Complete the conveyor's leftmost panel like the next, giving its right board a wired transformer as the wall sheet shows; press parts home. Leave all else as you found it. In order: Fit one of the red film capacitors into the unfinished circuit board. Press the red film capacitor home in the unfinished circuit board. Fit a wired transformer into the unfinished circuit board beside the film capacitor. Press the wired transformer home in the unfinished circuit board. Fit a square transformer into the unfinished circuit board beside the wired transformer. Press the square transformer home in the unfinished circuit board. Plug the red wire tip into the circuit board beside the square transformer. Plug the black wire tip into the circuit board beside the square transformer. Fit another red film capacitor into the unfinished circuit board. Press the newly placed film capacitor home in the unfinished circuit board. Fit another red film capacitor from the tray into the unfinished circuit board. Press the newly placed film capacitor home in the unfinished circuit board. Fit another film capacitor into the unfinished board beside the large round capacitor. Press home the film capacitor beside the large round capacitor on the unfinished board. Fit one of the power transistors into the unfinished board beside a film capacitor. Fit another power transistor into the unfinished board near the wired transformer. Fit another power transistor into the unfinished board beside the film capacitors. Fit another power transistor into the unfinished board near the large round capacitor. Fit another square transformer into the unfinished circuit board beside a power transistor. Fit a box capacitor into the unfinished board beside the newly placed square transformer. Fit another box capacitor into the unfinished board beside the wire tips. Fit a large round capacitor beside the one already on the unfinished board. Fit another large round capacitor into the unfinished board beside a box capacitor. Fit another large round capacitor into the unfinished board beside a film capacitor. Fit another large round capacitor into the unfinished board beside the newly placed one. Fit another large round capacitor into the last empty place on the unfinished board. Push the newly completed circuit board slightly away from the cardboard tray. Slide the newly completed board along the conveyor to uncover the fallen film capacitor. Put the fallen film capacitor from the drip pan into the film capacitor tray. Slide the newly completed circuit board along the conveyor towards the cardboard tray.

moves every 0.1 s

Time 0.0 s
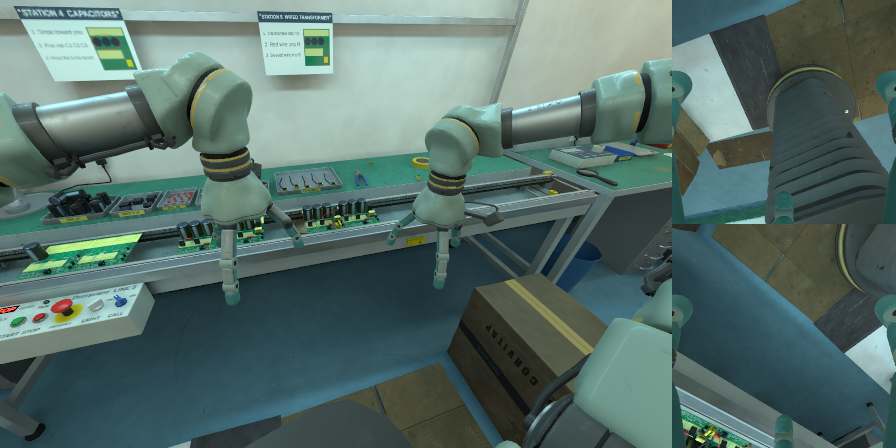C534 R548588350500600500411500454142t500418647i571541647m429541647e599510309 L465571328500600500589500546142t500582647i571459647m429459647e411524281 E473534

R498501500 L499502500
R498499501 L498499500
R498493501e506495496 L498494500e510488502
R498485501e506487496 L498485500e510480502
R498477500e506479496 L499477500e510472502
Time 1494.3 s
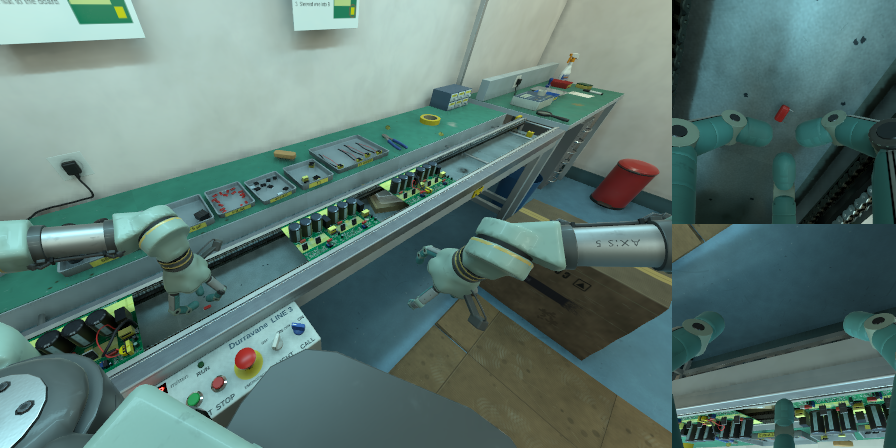C542 R556619331491592537405481525100t500442647i550529647m450529647e622538279 L422640332500600501600500504021t500518632i516491633m484491632e376557290 E522542

L502510500499500500500
L503519500
L503523500498500500500
L502520501
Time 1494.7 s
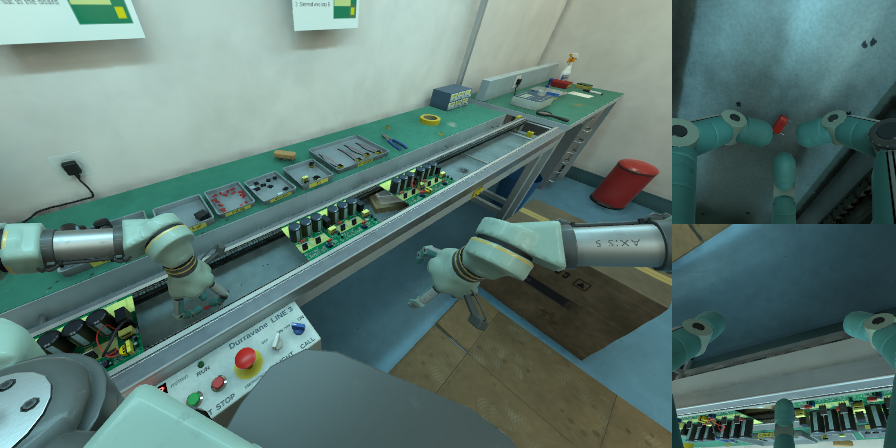C542 R556619331491592537405481525100t500442647i550529647m450529647e622538279 L422645332500600500600500504021t500518632i516491633m484491632e377558293 E522542

L501515501
L502511500
L502508500
L502506500
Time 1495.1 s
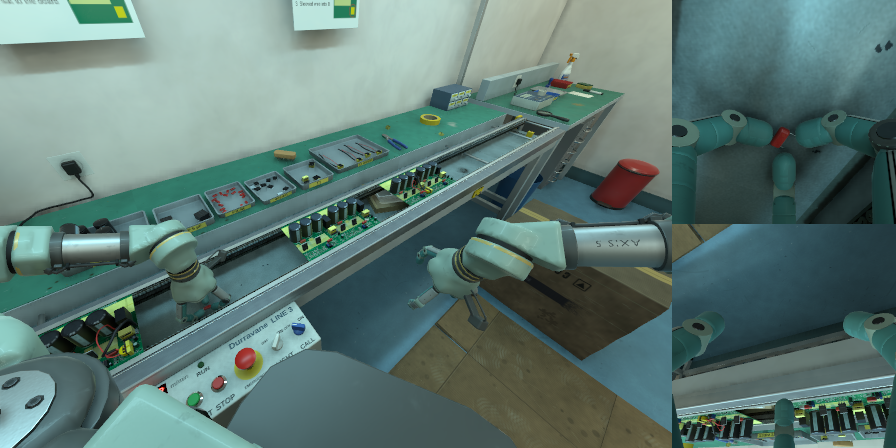C542 R556619331491592537405481524100t500442647i550529647m450529647e622538278 L422650332500600500600500504021t500518632i516491633m484491632e378559294 E522542

L502504500
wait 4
L502502500
Lt500495500i495502500m504502500
hold
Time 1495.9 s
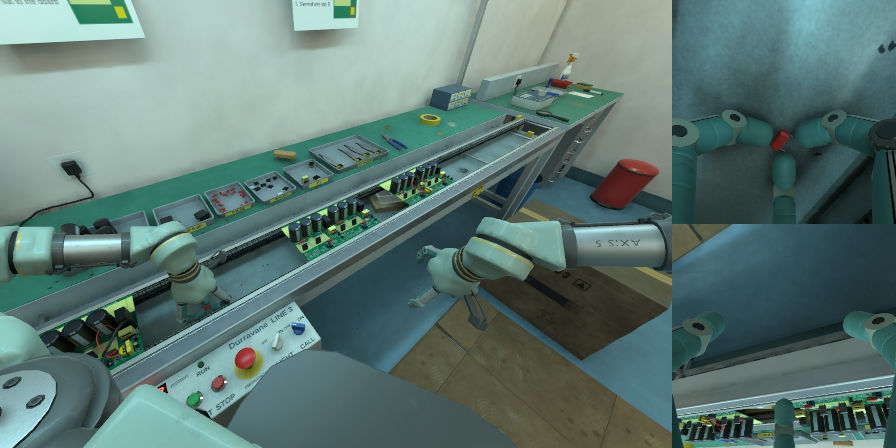C542 R556619331491592537405481525100t500442647i550529647m450529647e622538279 L422651332500600500600500504020t500518632i516491632m484491632e378559294 E522542

Lt500495500i496502500
Lt500496500i496503500m504502500
Lt500500499i498501499m502501499
Lt500498498i496503497m504503497
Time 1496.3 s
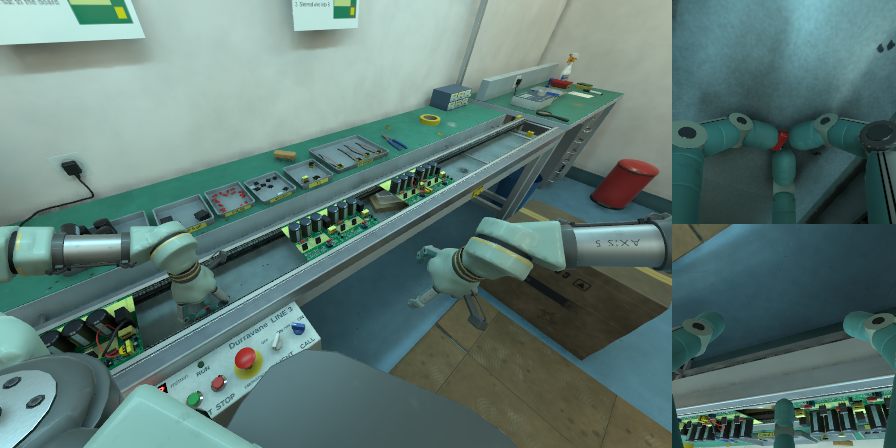C542 R556619331491592537405481525100t500442647i550529647m450529647e622538279 L422651332500600500600500504011t500513633i512493633m488493633e378559295 E522542

hold
L502502501
Li497502498m503501498
hold
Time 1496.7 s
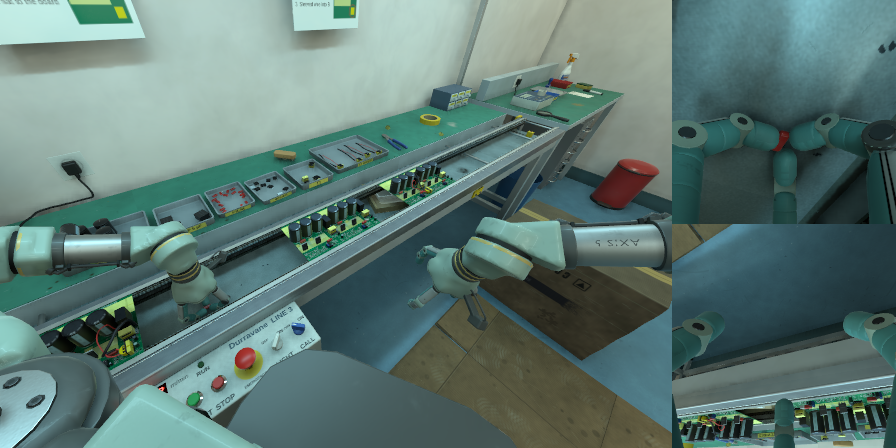C542 R556619331491592537405481525100t500442647i550529647m450529647e622538279 L422651332500600500600500504011t500513632i511494632m488494632e378560295 E522542

hold
L502500500
L502497500
L502494500
